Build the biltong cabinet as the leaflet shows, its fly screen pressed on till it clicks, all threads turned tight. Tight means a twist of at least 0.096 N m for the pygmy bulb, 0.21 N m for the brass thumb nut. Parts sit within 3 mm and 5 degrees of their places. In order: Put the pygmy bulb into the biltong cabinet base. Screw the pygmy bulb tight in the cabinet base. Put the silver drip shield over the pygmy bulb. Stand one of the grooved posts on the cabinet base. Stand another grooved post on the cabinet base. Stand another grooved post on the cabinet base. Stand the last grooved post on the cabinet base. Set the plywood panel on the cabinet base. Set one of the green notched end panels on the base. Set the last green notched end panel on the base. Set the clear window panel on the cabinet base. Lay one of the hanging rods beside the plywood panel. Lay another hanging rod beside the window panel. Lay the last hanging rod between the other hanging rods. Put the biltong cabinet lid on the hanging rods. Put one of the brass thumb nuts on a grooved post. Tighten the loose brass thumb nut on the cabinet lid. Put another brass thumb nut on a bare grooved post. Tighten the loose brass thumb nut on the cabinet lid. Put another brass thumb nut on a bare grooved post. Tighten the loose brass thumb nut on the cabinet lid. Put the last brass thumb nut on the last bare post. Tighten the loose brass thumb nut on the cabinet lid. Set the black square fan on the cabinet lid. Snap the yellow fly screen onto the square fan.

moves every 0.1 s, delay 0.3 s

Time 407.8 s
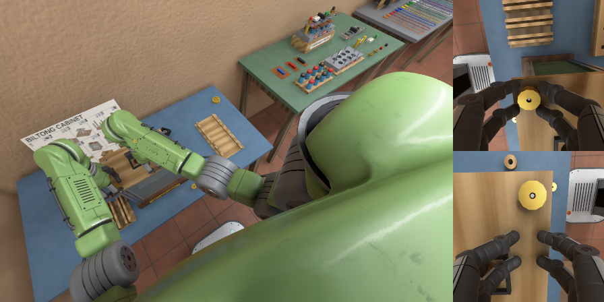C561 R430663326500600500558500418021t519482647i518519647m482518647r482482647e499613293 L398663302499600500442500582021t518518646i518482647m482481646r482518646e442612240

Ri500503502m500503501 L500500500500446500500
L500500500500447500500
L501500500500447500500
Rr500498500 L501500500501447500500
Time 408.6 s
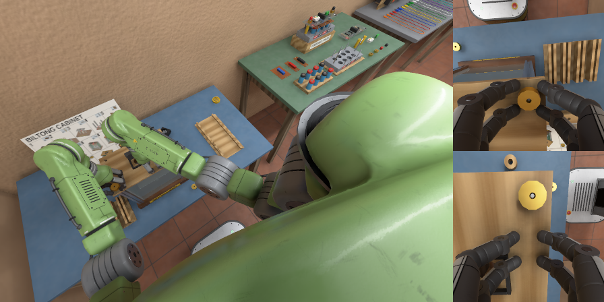C561 R430663326500600500558500418021t518482647i518519647m482518646r482482646e499613293 L398663302499600500418500443021t518518646i518482647m482482646r482518646e441620241

Ri500503502 L500500500501447500500
L501500500501447500500e499502501
L501500500500447500500
L500500500500447500500e499498501
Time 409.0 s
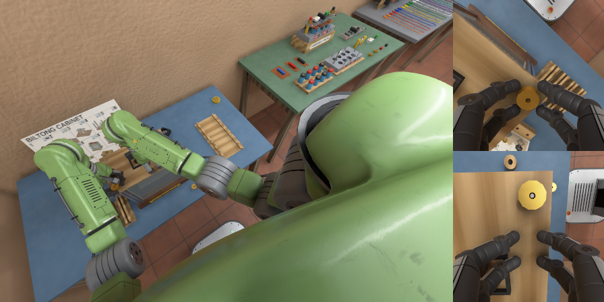C561 R430664326500600500558500418021t519482647i518518647m482518646r482482646e499613293 L398663302499600500483500401021t518518646i518482647m482482646r482518646e441623242

Rm500504502 L500500500501447500500
Rt499500500 L500500500501446500500e500500499
L500499500501446500500
L501500500500448500500t500499500i500502500m500501500r500499500
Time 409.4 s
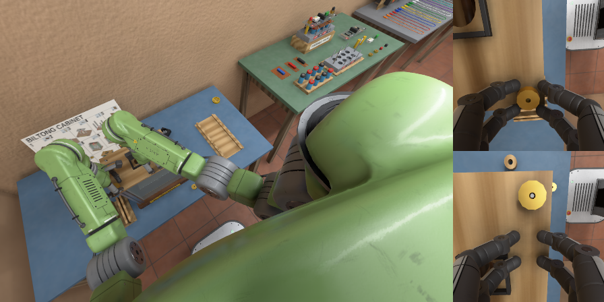C561 R430664326500600500558500418020t519482647i518518647m482518646r482482646e499613293 L398663302499600500557500418021t518518646i518482647m482482646r482518646e441624242

L500500500500464500500t500495500i500505500m500505500r500496500
L500501500
L500502500t500495500i500505500m500505500r500495500
L501503500500500500500t500495500i500505500m500505500r500495500
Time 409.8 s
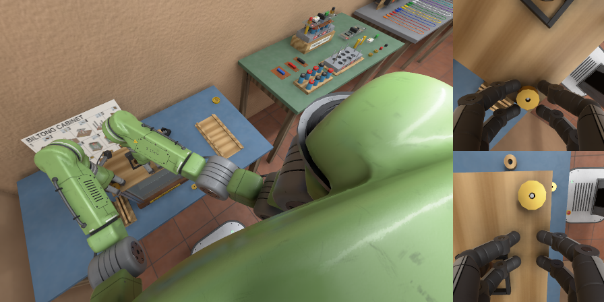C561 R430664326500600500558500418020t518482646i518518646m482518646r482482646e499613293 L398663302499600500598501479019t518518646i518483647m482482646r482518646e440625242

L501503500r500495500
Rt500499500 L500503500t500497499i500505498m500505498r500495498
L500504500t500491496i500513494m500513494r500488495
Rr500499501 Lt500486494i500520491m500520491r500482492
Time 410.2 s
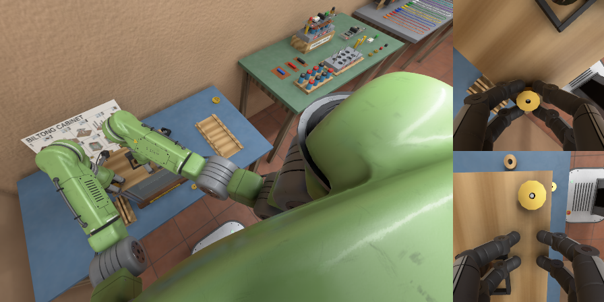C561 R430664326500600500558500418020t518482646i518518646m482518646r482482646e499613293 L398664302499600500599501486007t518512647i518488647m482488647r482512646e440626243

Rm500505502 Li500519491m500519491r500483492
Rt501500501 Li500517492m500516492
L501502499500501500500t500494498i500512495m500512495r500489495
L501502499500516500500t499496499i500509497m500509497r500492497
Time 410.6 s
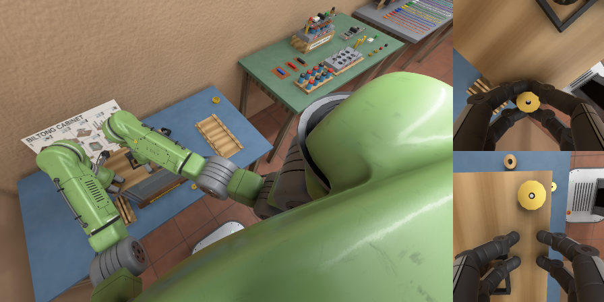C561 R430664326500600500558500418020t518482646i518518646m482518646r482482646e499613294 L398664302499600500599501486000t519506644i518493645m482494645r482507645e440627243

L501502500499538500500t499498500i500506498m500506498r500494498
Rt500499500r500499501 L501502500499552500500t499500500i500504499m500503499r500496499
L501502499499556499500t499501500i500503499m500502499r500497499
L501503499499556499500t499501500i500502499m500501499r500498499e502489497
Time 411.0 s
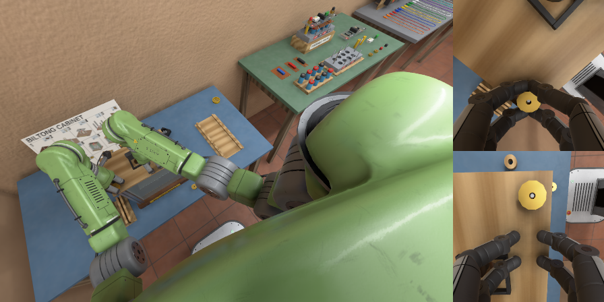C561 R430664326500600500558500418020t519482647i518518647m482518647r482482647e499613293 L398664302499600501596501470000t519505645i518494645m482494645r482507645e440627242

L501503500499556500500t499501501i500501500m500501500r500499500
L501503499499556500500t500501501m500500501
L501503499500556500500t500502501i500500501r500499500
L500503499500557500500m500499500
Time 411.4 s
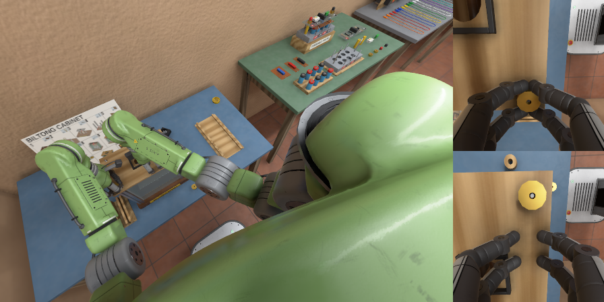C561 R430664326500600500558500418020t519482647i518518647m482518647r482482647e499613293 L398664302500600500545500411000t519506645i518493645m482493645r482508645e441623242

Ri500502502 L500503499499556500500r500499500
L501503499499556500500
L501503499499556500500
L500503499499556500500r500499500e502489498
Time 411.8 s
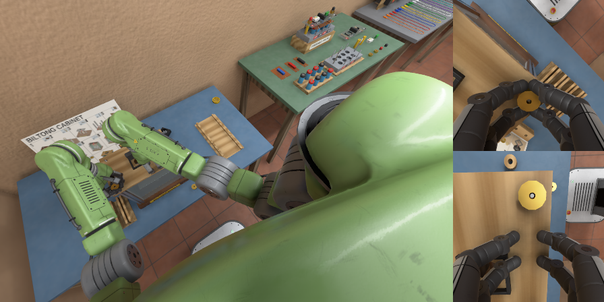C561 R430664326500600500558500418020t519482647i518518647m482518647r482482647e499613294 L398664302500600501467501406000t519507646i518492646m482493646r482509646e441620241

L500503499499556500500r500499500
L500503499500556500500i500502500
L500504499500556501500
L500504499500541501500
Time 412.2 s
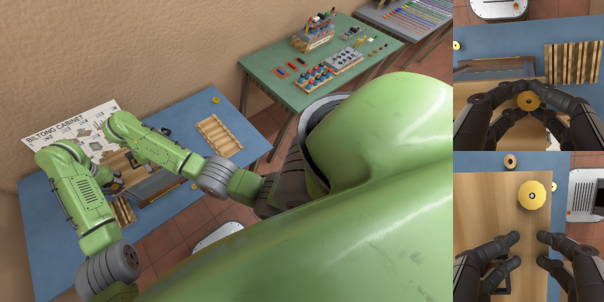C561 R430664326500600500558500418020t519482647i518518647m482518647r482482647e499613294 L398664302500600500409500458000t519507646i518491647m482493645r482510647e442616240

Rm500505502 L500504499499519500500
hold
L499504500500502500500
Ri500503502
